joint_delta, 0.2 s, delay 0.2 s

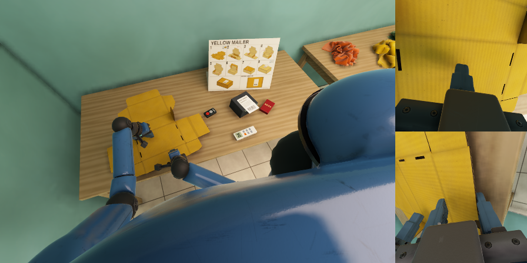R joints -43 -15 110 -24 -70 136, 397 -40 33, 57 0 -82, -82 0 -57, 50. L joints -13 17 79 19 -84 11, 563 34 45, 14 -36 -92, -6 -93 36, 0. Torso joints 724. Base. Camera 88 -27 831, 43 -20 -88, -42 -91 0

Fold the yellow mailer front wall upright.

R527517507534475455499 L486509418550584476500 B500500500
